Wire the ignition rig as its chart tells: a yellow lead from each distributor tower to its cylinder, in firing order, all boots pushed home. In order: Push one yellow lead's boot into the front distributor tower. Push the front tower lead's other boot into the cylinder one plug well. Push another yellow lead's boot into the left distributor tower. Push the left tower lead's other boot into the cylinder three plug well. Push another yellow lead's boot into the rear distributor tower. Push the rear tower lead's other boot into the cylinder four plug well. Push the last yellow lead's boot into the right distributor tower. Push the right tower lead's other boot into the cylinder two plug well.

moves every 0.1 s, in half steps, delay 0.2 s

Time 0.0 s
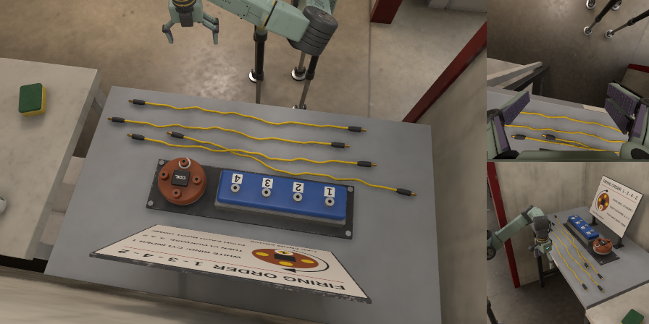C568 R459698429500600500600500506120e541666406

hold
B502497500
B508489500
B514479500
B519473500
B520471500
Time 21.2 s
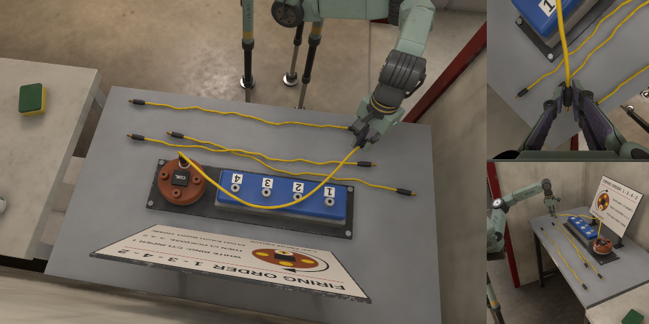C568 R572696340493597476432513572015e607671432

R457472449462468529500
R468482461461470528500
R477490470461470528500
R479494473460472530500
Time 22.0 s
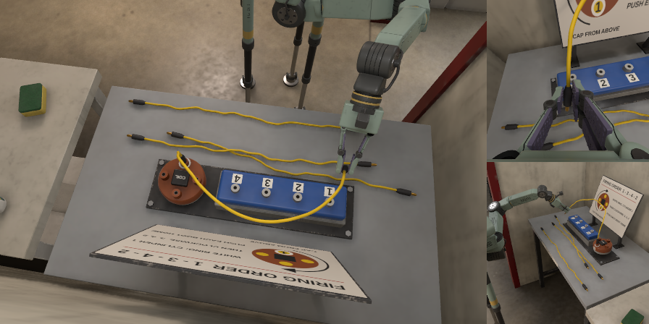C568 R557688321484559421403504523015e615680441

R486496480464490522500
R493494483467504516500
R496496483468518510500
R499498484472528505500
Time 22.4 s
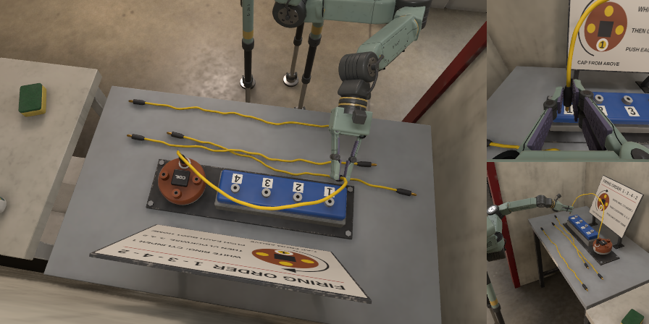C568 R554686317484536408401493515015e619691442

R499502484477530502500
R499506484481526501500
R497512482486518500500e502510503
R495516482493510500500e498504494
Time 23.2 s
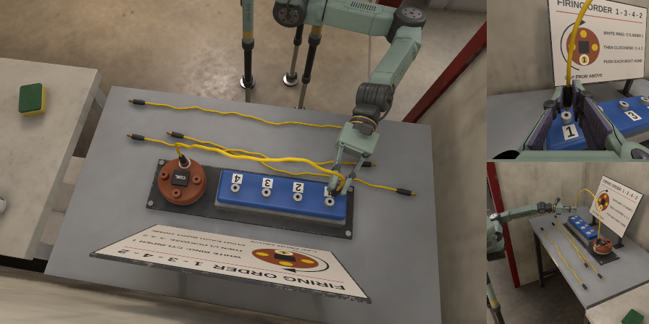C568 R553690310459513410409497541015e620704442

hold
hold
hold
hold
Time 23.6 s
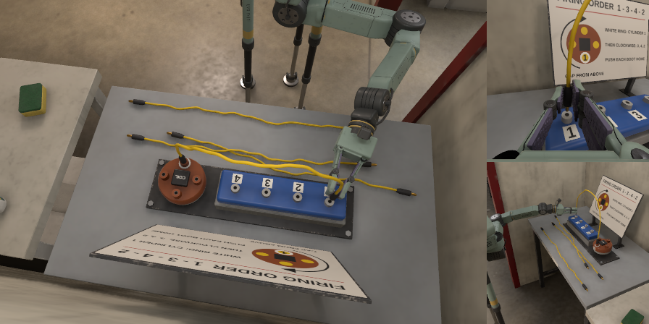C568 R552691309459513410409497541015e620705441

hold
R500502500
R499506498498500501500
R499510498
R499512498498500501500
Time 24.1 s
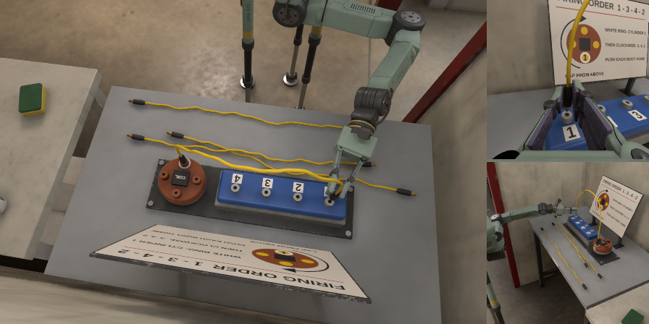C568 R552691309459512410409497541015e620705441

R499512498498500501500
R500512500
R500512500
R500510500
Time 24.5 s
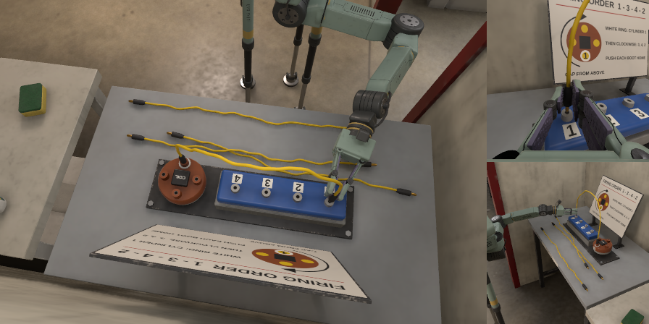C568 R552694309459511410409497541015e620709441

R500512500
R500512500
R500516500
R500518500
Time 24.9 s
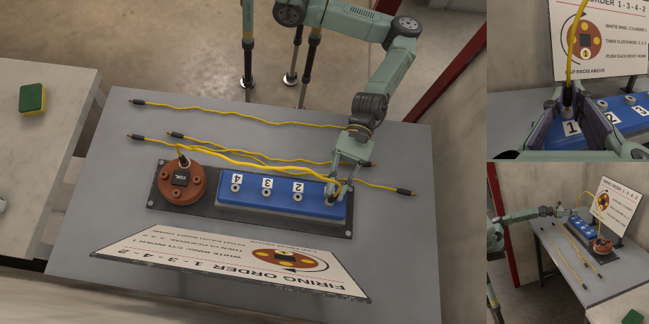C568 R552696309459510410409497541015e620711441

R500518500
R499518498
R499522498
R499526498
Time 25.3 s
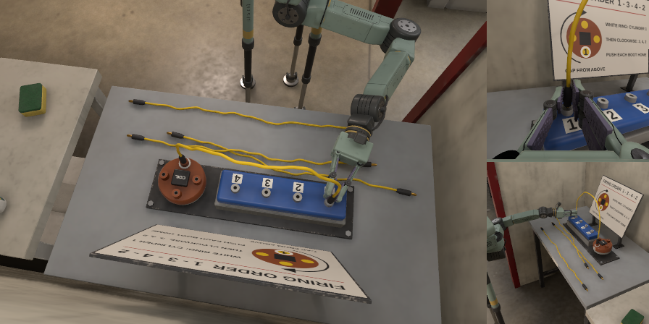C568 R552697309459509409409497541015e620714441

R499530498e500498500
R499526498
hold
hold
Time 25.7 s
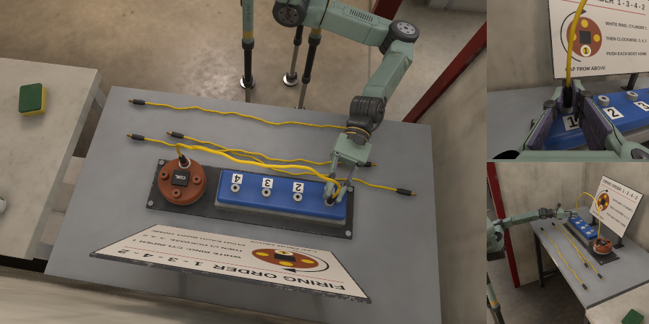C568 R552699309459508409409497541015e620715441

R499526498
R499522498
R499514498
R499506498
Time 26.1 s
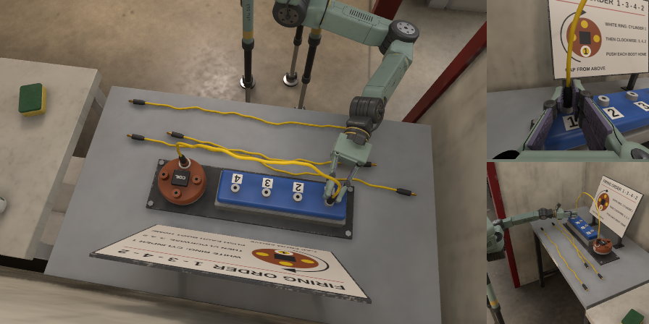C568 R552699309459508409409497541015e620716441

R499498498
R499496498
hold
R498494501
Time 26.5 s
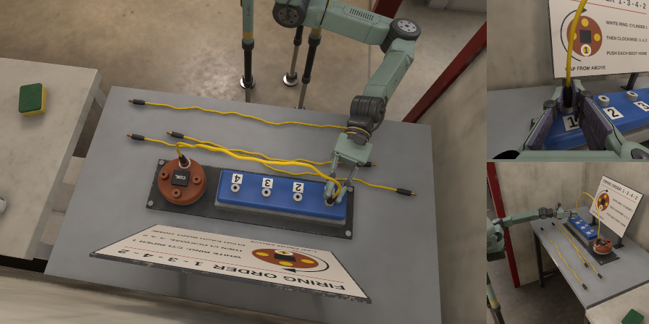C568 R552698309459511410409497541015e620712441

hold
hold
R500498500498500501518
hold
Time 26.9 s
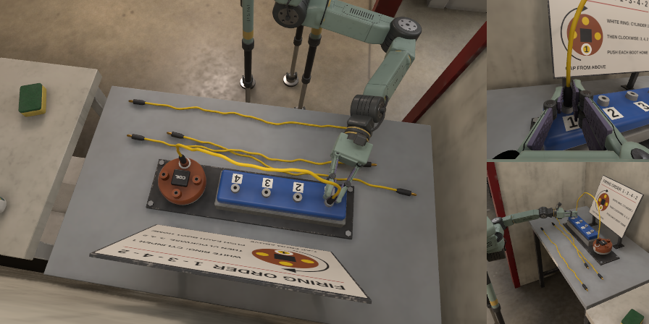C568 R552698309459512410409497541015e620712441

R500500500
hold
hold
hold
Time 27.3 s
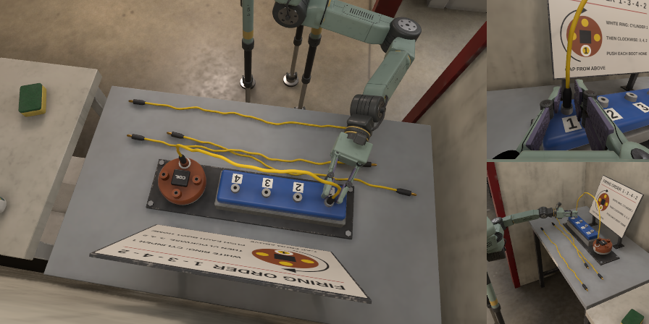C568 R552698309459511410409497541031e620712441

hold
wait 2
R500502500
hold
hold
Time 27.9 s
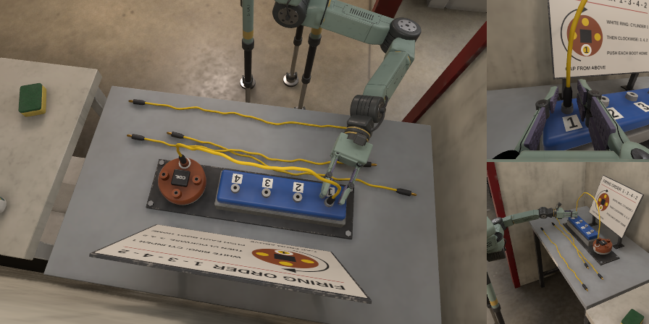C568 R552698309459511410409497541033e620713441

hold
R503496508
R507494517
R505488528503500500500
R495482538507498503500
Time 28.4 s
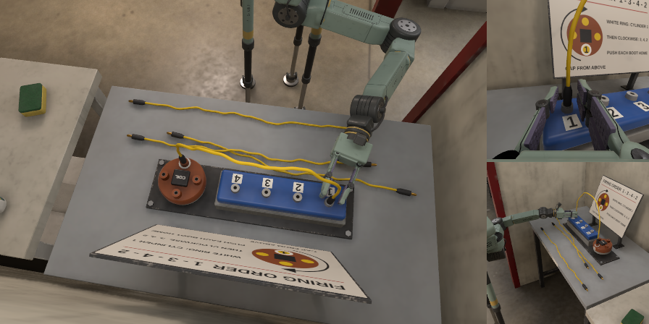C568 R553698311459511410409496541033e621713443

R473476546517494507500e503484508
R450474550526490513500e500472493
R420472553534488518500e489454471
R402472552541486520500e476432448
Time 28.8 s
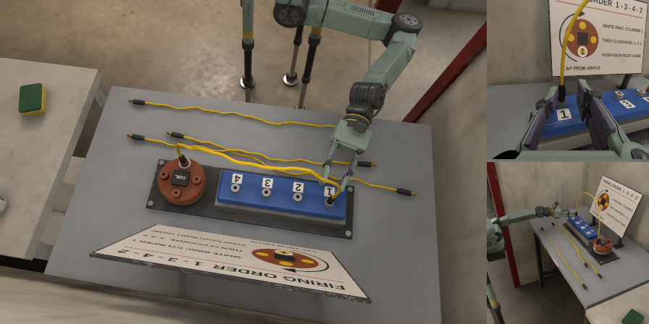C568 R549694319461517410408489538033e622709445

R389474551545482522500e463414433
R385480552546480524500e448408426
R384488550547478526500
R384500547547474528500
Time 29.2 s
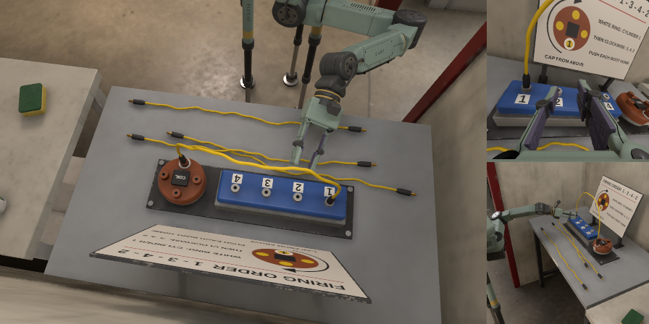C568 R528688330467538414408465519033e614692432

R382508544548470530500
R381514542549468532500
R381516542547468533500
R381518542547466533500e395478427
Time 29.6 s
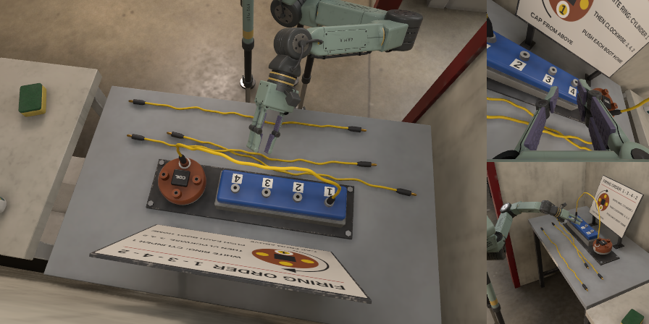C568 R502688340473560425418445485033e596678414

R379520543548466530500e386498424
R379524541547468526500e380500433
R379530536547470518500
R384532533546470509500
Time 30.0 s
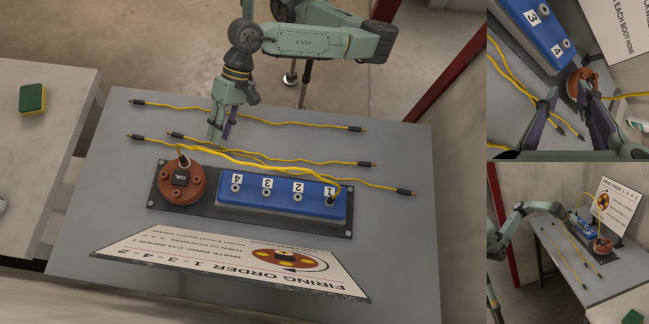C568 R476692349473578443441440446033e572675399

R383536531544472503500
R380540531543474499500
R383542528545474498500
R383540528545474498500
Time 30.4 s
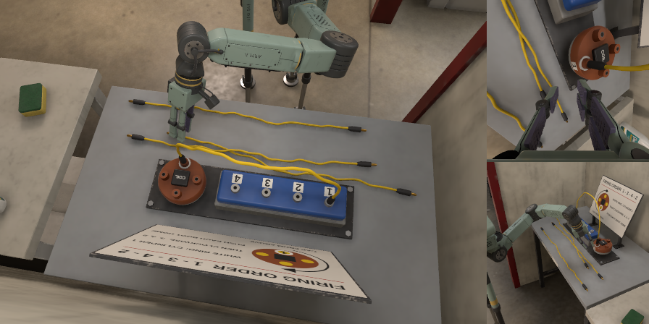C568 R450700355478592467459461418033e543673392

R395536525538478498500
R412530520530482498500
R439522514523486498500
R460516509514492500500
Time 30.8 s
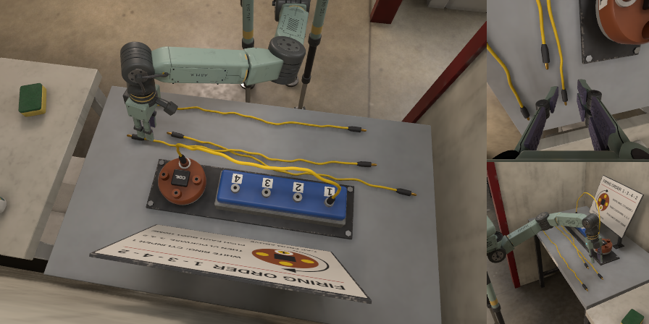C568 R426708361484599494475491404033e514677393

R482508503506496501500
R494506499
R499504498
hold
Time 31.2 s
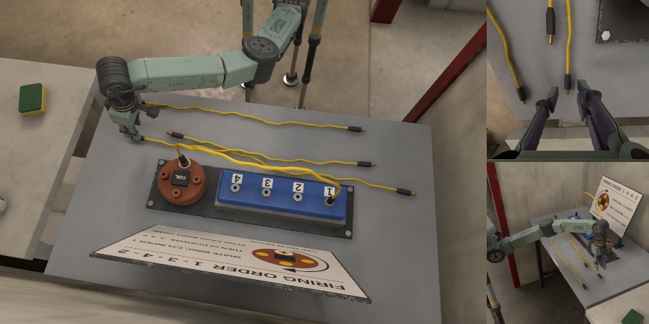C568 R418711363485599504481501402033e506679394

hold
hold
hold
R500512500
R501524502
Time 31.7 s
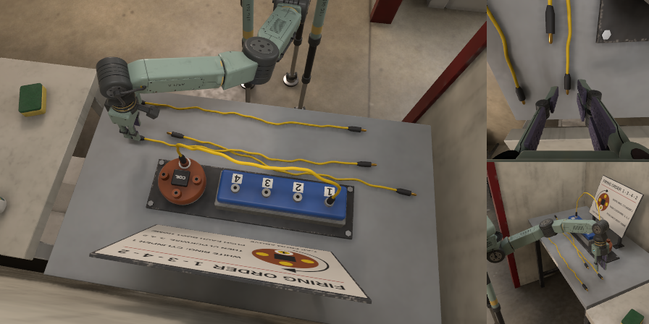C568 R418712362485599503481500402033e506679394

R501538502
R501544502
R502544499
R502536499
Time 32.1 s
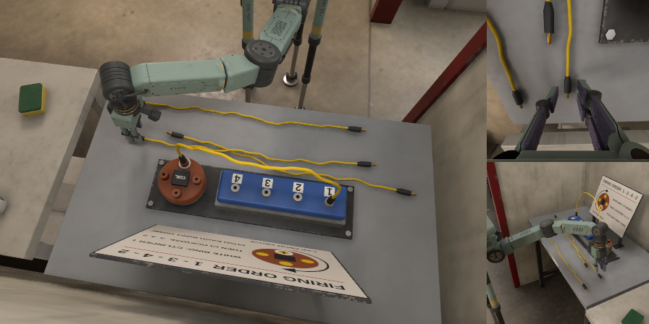C568 R418717363485599503481500402033e509683392

R500524500
R500516500
R500508500
hold
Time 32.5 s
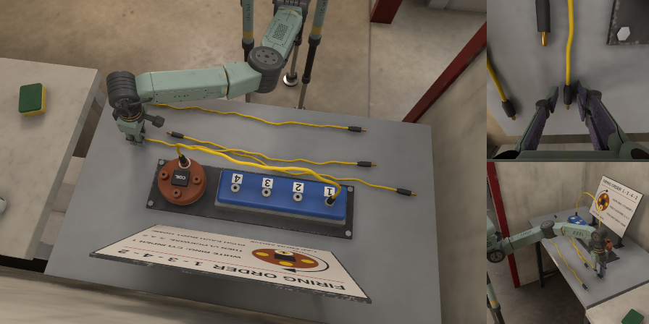C568 R419725363485599503481500402033e510686391

hold
R500500500500500500467
hold
hold
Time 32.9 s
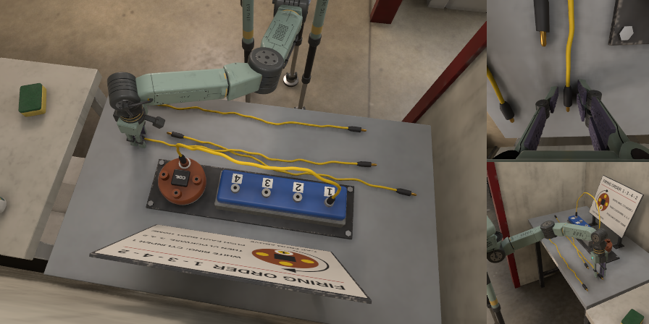C568 R419725363485599503481500402032e510686391

hold
hold
hold
R500500500
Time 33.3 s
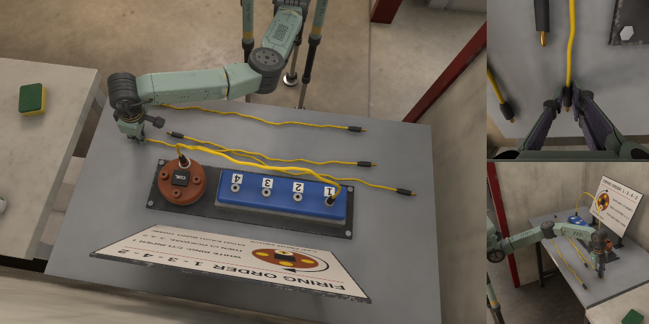C568 R419725363485599503481500402015e510686391

hold
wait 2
R500490500
R500476500
R502458499
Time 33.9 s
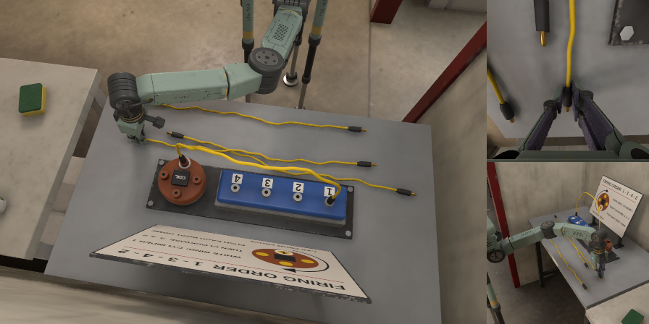C568 R419725363485599503481500402015e510685391

R504444499496502501500
R515436497490506502500
R528438495480512502500
R545444491469520505500
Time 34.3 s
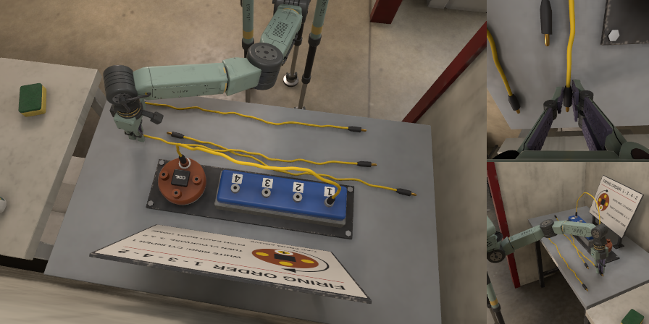C568 R420713362484599500479496402015e511680393

R558456489460524506500
R567464487454528508500
R571466487451532507500e615502490
R573466486450532506500e615518493
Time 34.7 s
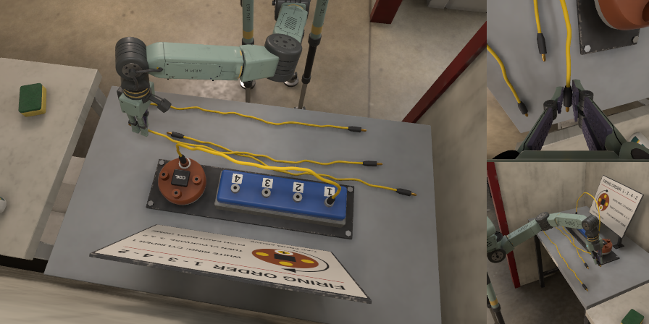C568 R430704360479595478466472410015e530672392

R571468482450532506500
R573470478447534501500
R577470473446534496500
R576474466446536489500
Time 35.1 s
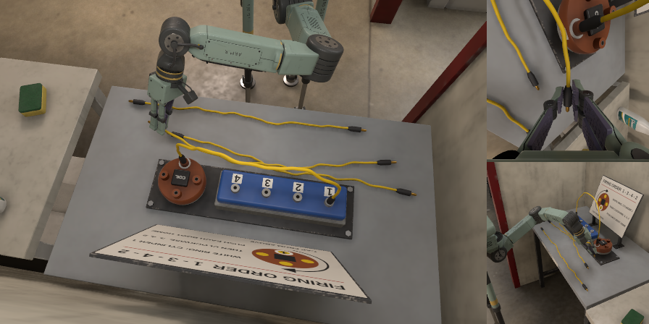C568 R445697357466580451449440438015e555674393

R579476459442536484500
R577478456441536482500
R574478453439536479500
R560482453440536476500
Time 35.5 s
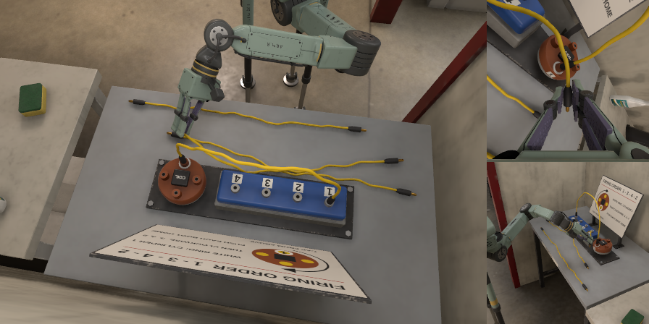C568 R462691350457558431431429484015e579679400

R540486452438534475500
R522488451436534472500
R504492451436534472500e531530517
R494494453437530473500e519524509
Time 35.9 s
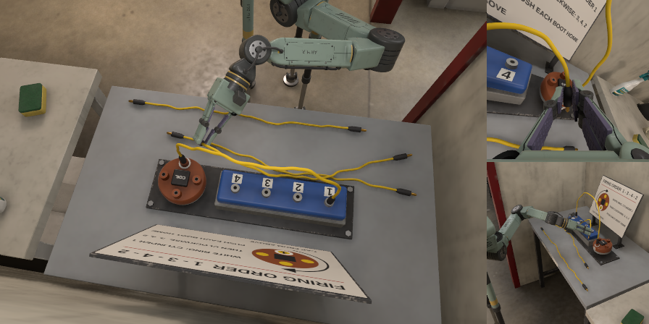C568 R474687339445534423422447533015e594688408

R489498456443526474500
R486506459453522479500
R485512464467516484500
R484518474481510491500
